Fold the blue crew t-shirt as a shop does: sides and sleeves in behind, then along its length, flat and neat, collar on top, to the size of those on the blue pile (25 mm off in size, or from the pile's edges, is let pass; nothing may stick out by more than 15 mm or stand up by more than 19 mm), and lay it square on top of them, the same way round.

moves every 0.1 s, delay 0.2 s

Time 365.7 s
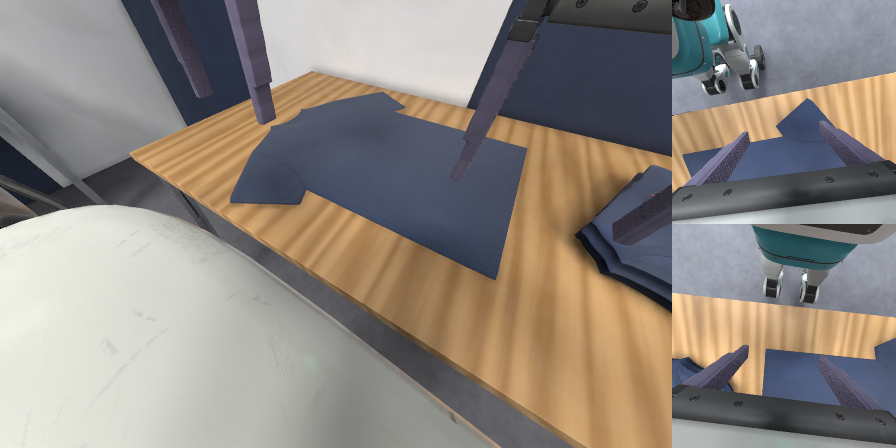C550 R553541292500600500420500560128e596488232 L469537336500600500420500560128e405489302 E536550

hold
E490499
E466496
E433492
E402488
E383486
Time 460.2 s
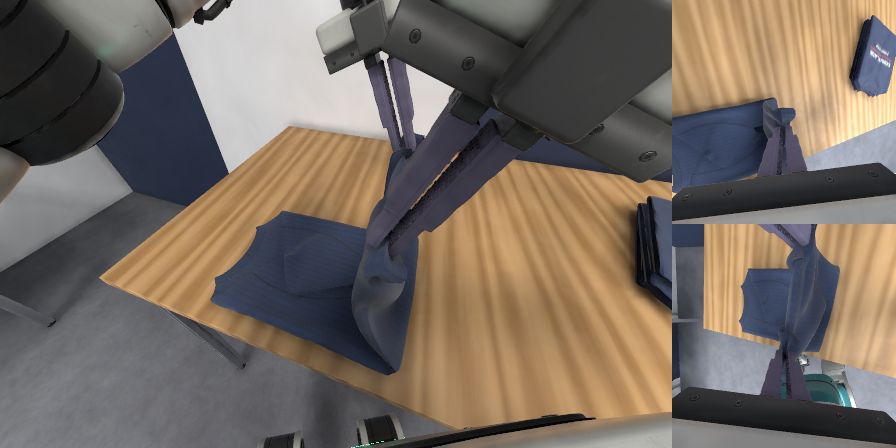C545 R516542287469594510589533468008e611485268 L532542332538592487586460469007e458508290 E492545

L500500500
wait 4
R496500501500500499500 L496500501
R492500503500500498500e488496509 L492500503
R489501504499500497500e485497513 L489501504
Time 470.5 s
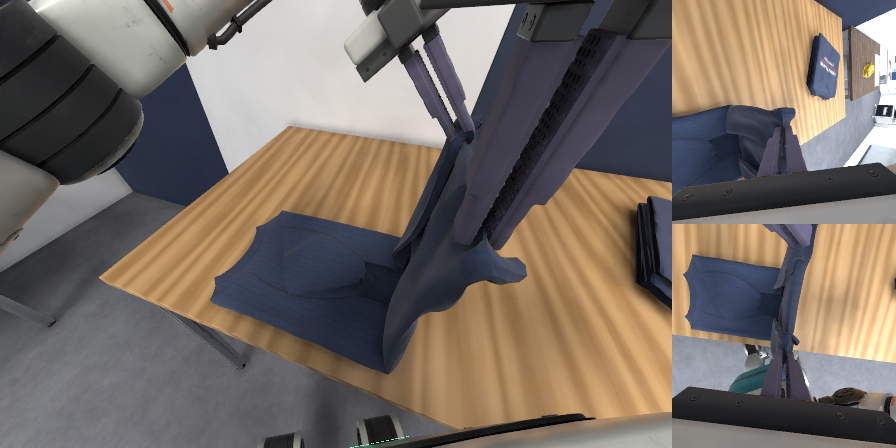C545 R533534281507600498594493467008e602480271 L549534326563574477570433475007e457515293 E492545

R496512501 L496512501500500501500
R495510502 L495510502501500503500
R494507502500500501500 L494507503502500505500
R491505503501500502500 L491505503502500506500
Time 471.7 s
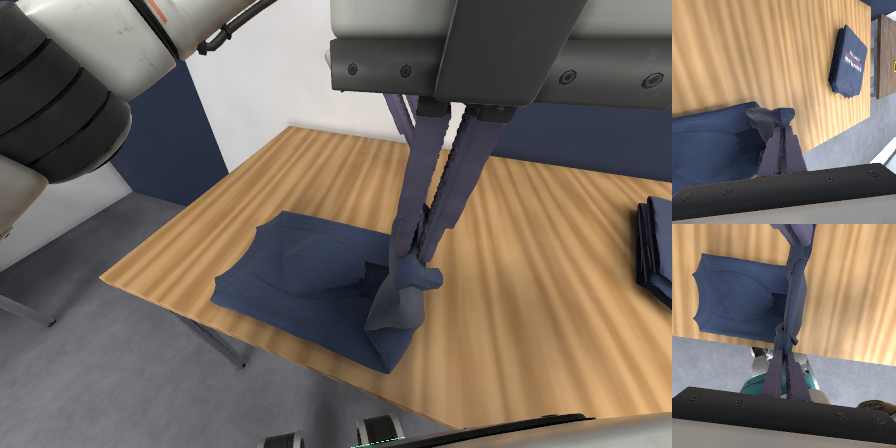C545 R520542285503600500594498467008e593479277 L537542330549585482580448471007e454513292 E492545

R484500506 L484500506501500504500
R490500504501500502500 L491500504501500503500
R497500501501500501500
hold
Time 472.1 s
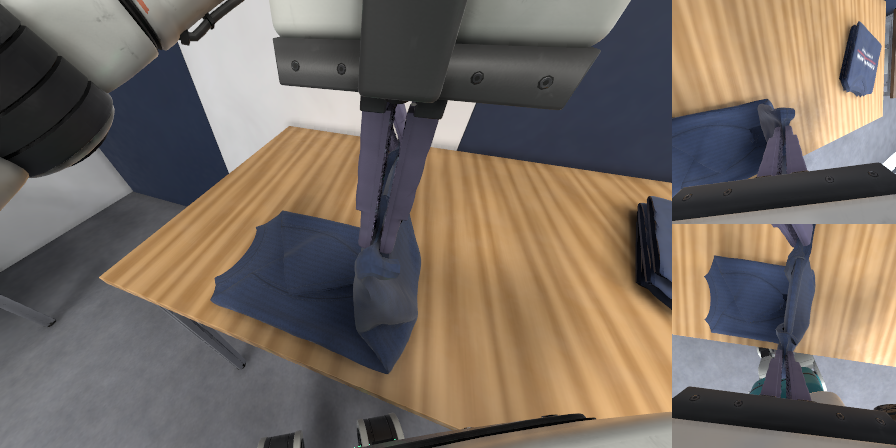C545 R513542288500600500594500467008e588479279 L529542333545588484583453470007e452511292 E492545

hold
hold
hold
hold
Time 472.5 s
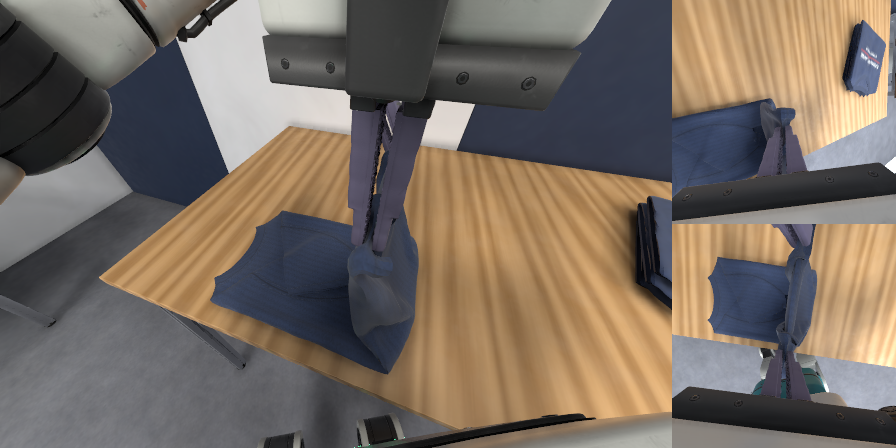C545 R513543288500600501594501467008e588479279 L529543333544588484583453470007e453511292 E492545

hold
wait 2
R496501501499500499500 L496501501
R491502503 L492502502
R488502504e486496501 L488502504501500501500
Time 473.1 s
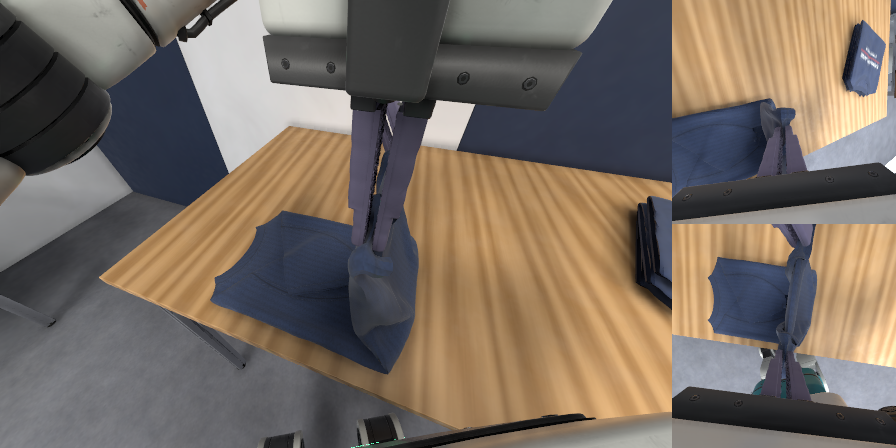C545 R513542288500600500594500467008e587478279 L529543333544588484583453470007e452511292 E492545

R487503504500501499500 L487503505501500502500
R485504505 L485504505501500502500
R483505506500500499500 L483505506500500502500
R482506506499500498500 L482506507500500502500
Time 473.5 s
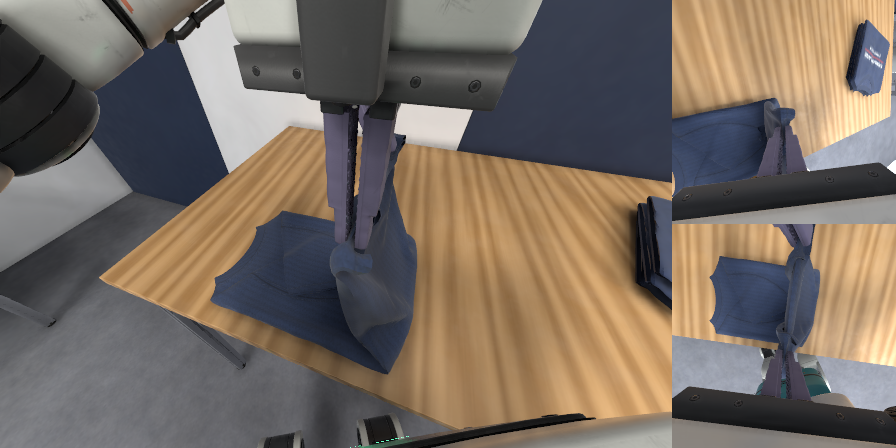C545 R508544290502600500594498466008e580477281 L524544335542589485584455470007e448512293 E492545

R481507506 L481507507501500503500
R480509507500500499500 L480509507501500503500
R480511507500500499500 L480511507501500503500
R481513506499500499500 L481514507501500503500
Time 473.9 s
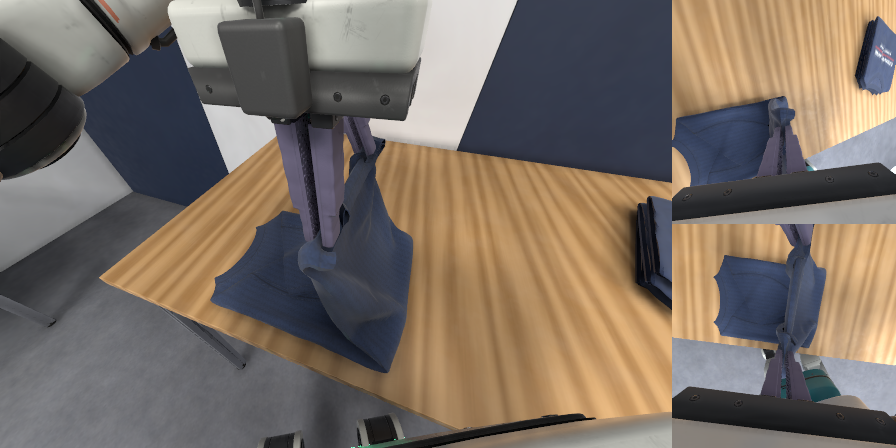C545 R499547293504600499594496466008e570478284 L515547338539591486586458469007e444513293 E492545

R482515506499500498500 L482515506501500503500
R482516506 L482516506
R483517505500500499500 L483516506501500502500
R485517505500500499500 L485516506
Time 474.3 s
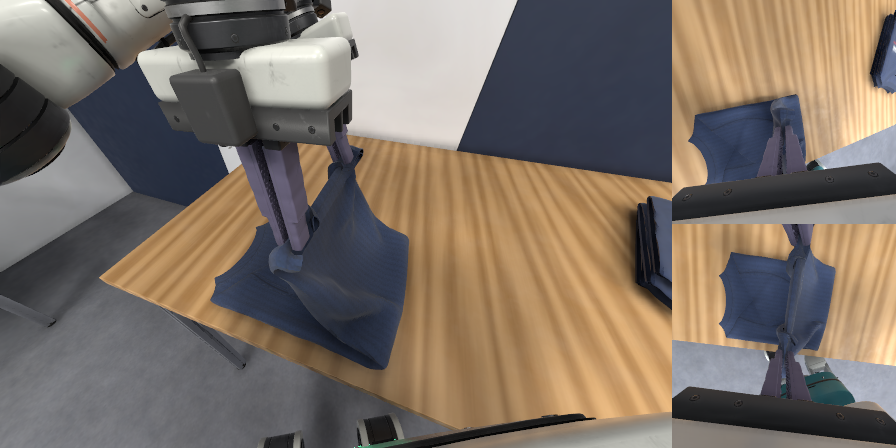C545 R491553296507600497594493466008e559481287 L507553341536593487587462469007e439516294 E492545

R486516505 L487516505
R487515504500500499500 L487516504500500501500
R489515503 L489515503
R491514503 L491513503501500501500
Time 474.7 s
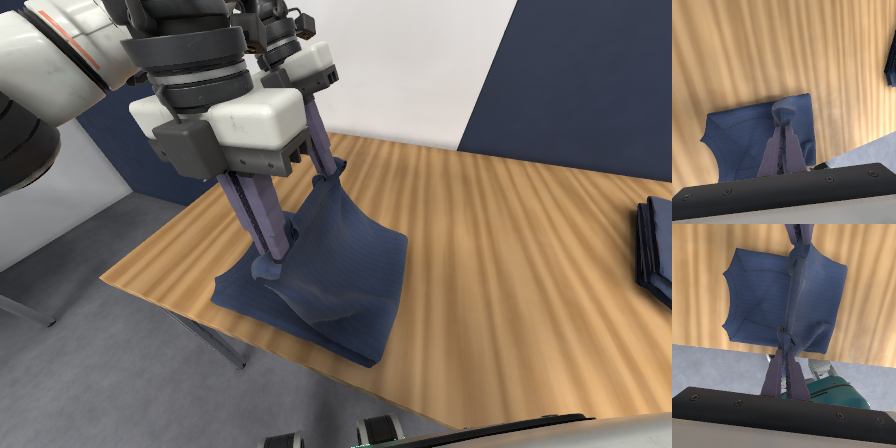C545 R484560298508600497594491466008e551484289 L501560343534593488588464469007e434520294 E492545

R492512503500500500500 L492512503
R493510502 L493511503500500501500
R495509501500500499500 L495509502500500501500
R498505501
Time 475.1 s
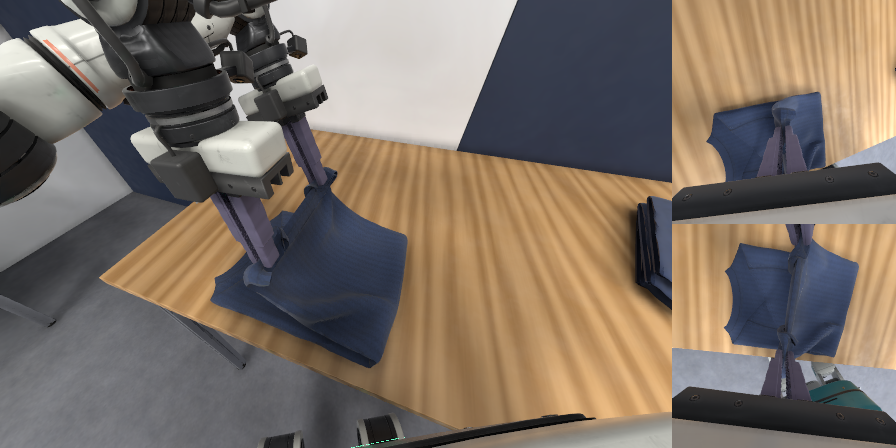C545 R480566299509600497594490466008e547487291 L496566345533594488588465468007e431522294 E492545

L499501500
L500500500
hold
hold
R498503501 L498503501
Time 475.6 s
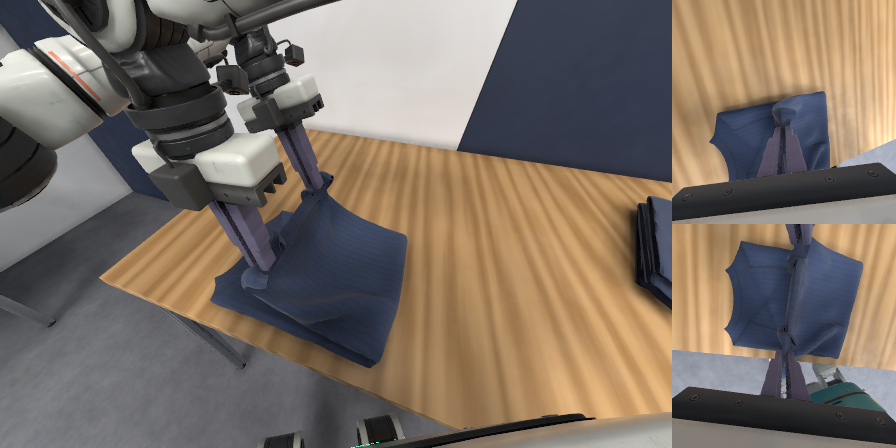C545 R479568300510599497593489466008e546488291 L496568345532594488588466468007e430523294 E492545

R496507501499499501500 L496507502500499501500
R494511502 L494511502e494501498
R494513502 L493512502
R493515502 L492514503
R492516502501500501500 L492517503
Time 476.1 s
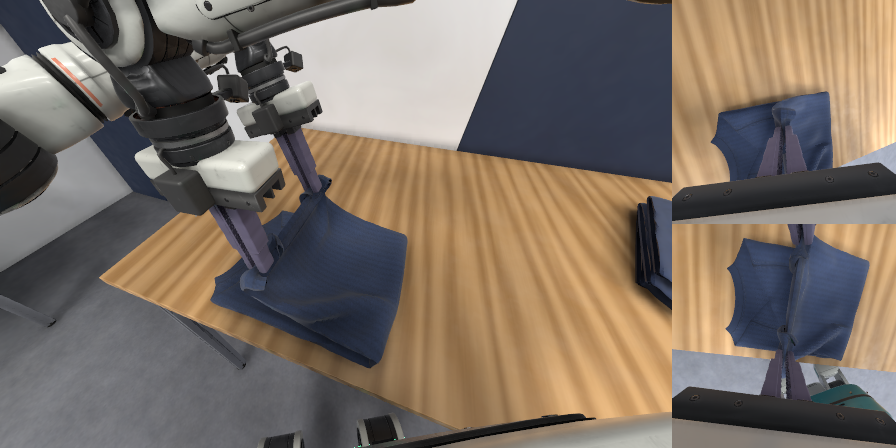C545 R477572300509599496594490467008e544490292 L494572345532594489589466469007e428524294 E492545

R493519502 L492518503501500501500
R493520502 L493519503
R494520502 L494520502
R495520502500500501500 L494521502500500501500
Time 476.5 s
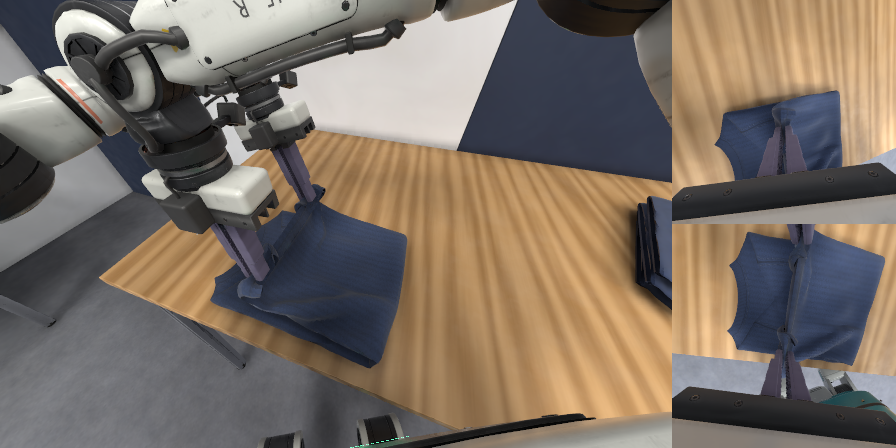C545 R474579301509600497594491467008e540494294 L490579347531594489589467469007e426528294 E492545

R496519502 L495520502
R497519501500500501500 L497519501
R497517501501500501500 L498517501501500501500
R498515500 L498515501
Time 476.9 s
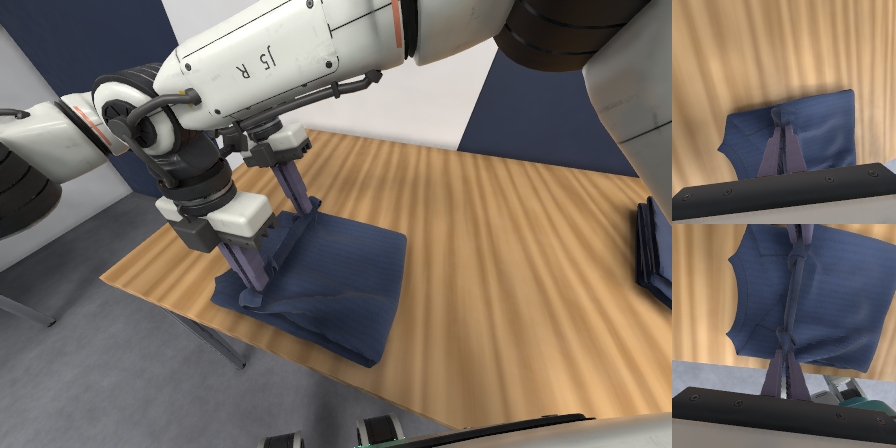C545 R472588302508600497594492467008e538498296 L488588348530595489589468469007e424532294 E492545

R499512500500500501500 L499512500
R499509500 L499510500
R500505501
R500502500 L500501500
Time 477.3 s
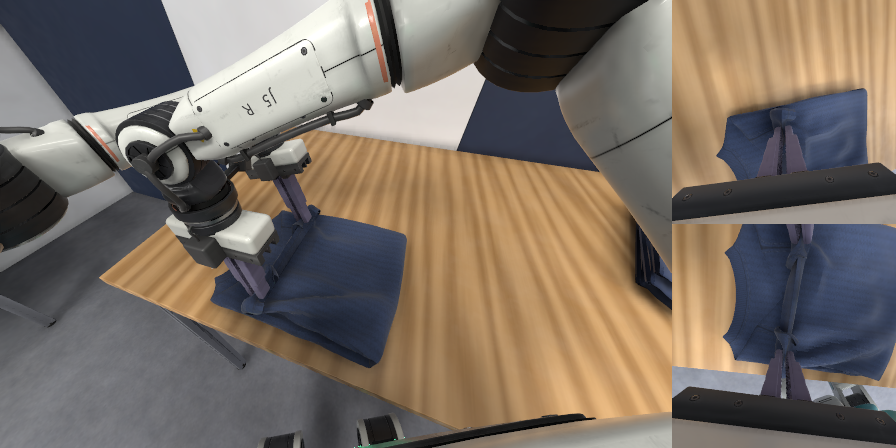C545 R471594302506600497594493467008e537500297 L487594348530595490590469468007e423535294 E492545

hold
hold
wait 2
R500499500501500501540 L500500500501500505540
R500499500501500502540 L500499500503500509540
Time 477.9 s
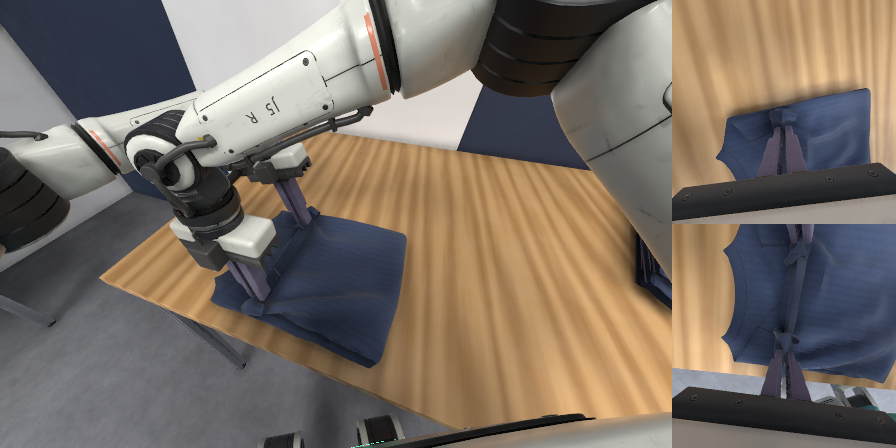C545 R471595302506600497594493467008e537501297 L487595348530595490590469468007e423535294 E492545

R501499500501500503540 L501499500504500510540
R500499500501500503540 L499500501503500511540
R500499500501500503527 L500499500503501511534
R500499500501501502500 L500498500503500509500
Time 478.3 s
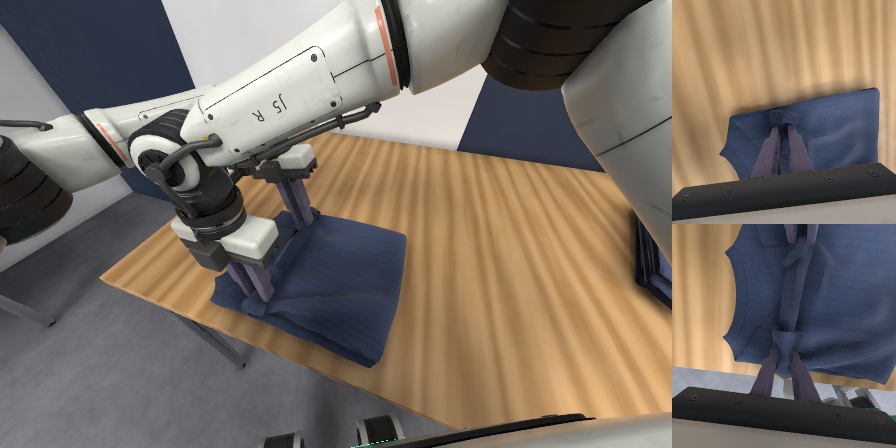C545 R471595302503600499594497467046e539499297 L487595348517598494593482467038e428531295 E492545

Re501495497 L499499500502500506500
hold
R500500500
hold
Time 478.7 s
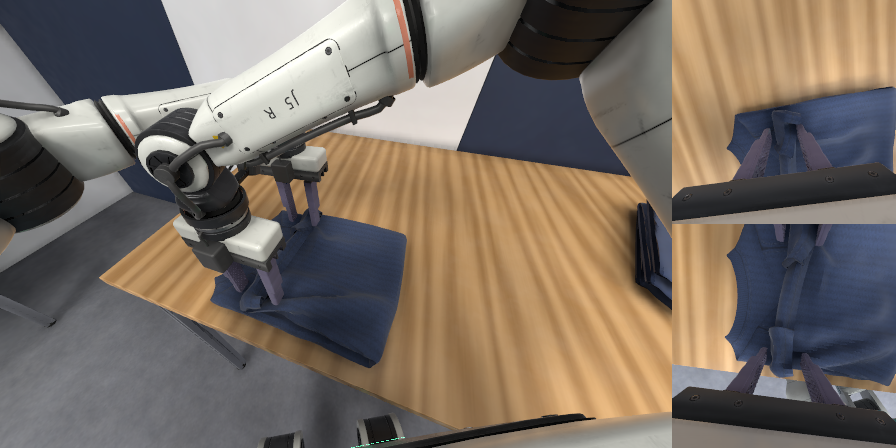C545 R471595302501600500594499466062e540498297 L487595348506600497594494466059e431529295 E492545

hold
hold
hold
hold
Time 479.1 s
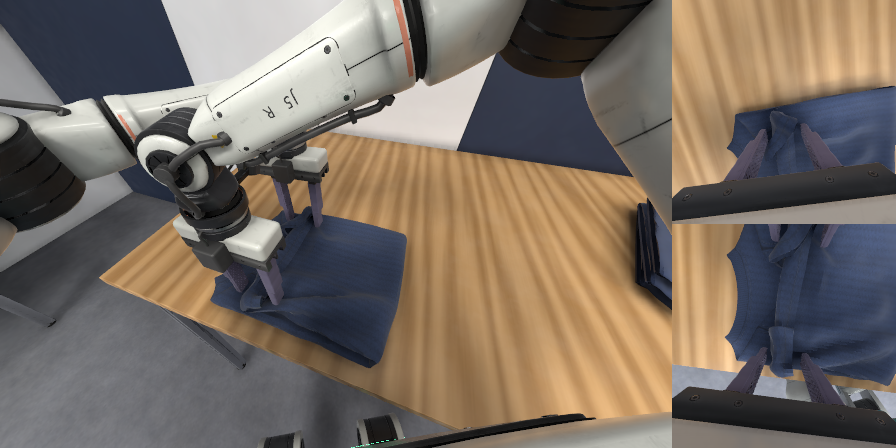C545 R471595302501600500594499466062e540498297 L487595348506600497594494466062e431529295 E492545

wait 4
R499502501501499502500 L499502500501500501500
R497504502501499503500 L498504500501500503500
R496505503501500503500 L497505500501500504500
R496505503501500504500 L496505500502500504500
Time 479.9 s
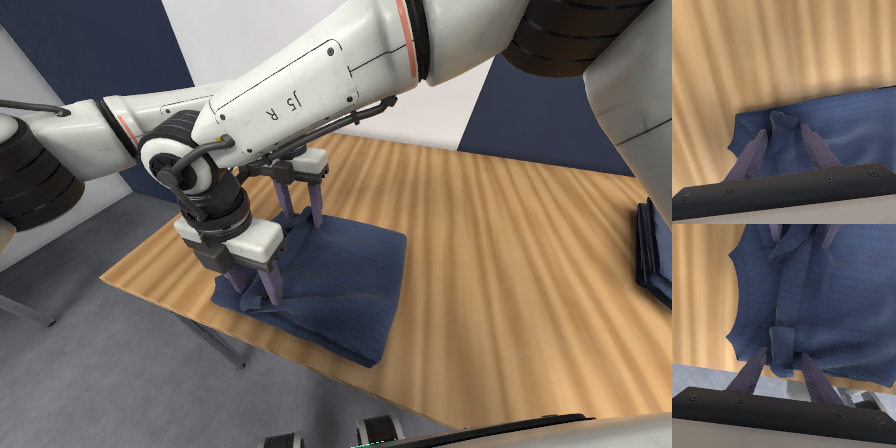C545 R471595303498600501594502467062e541498297 L487596348504600498594496466062e432529295 E492545

R495504503501500504500 L494505501502500504500
R494503503501500504500 L493504501502500505500
R492503503502500505500 L492503501502500505500
R491501504502500505500 L492501502502500505500
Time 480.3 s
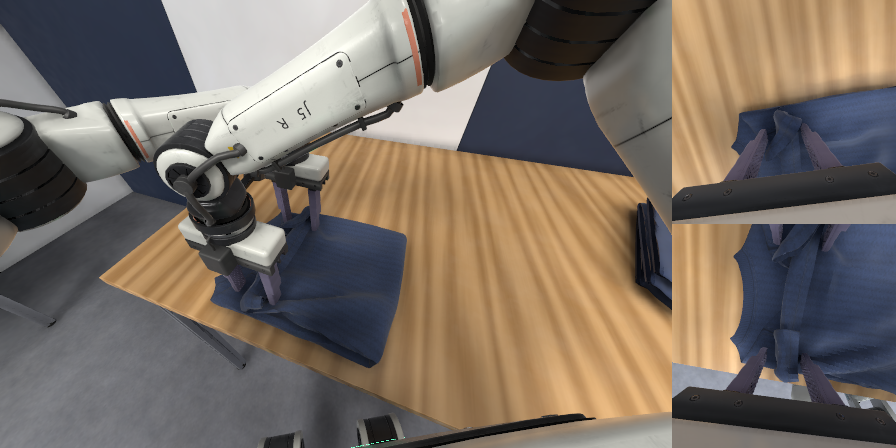C545 R468597304493600502594508467062e541498298 L484598348497600501594503466062e432528295 E492545

R489499505502500505500 L490499504502500505500
R487499505502500506500 L488499504501500505500
R486498505502500506500 L485499505501500505500
R485498505502500506500 L484498506502500505500
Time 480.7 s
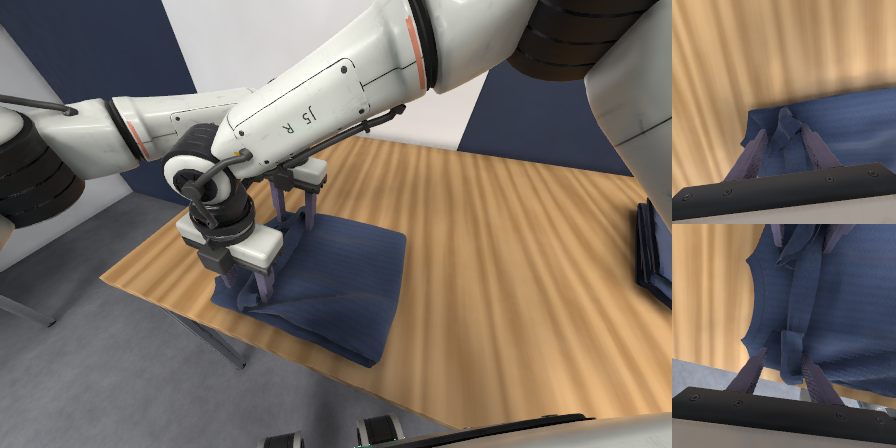C545 R464597306484599506593517467062e542499298 L480598350490599504594511467062e432527295 E492545

R483498505502500507500 L483498506502500505500
R482498506502500507500 L482499506502500505500
R482498507502500506500 L481499507501500504500
R482498507502500505500 L481499507501500503500
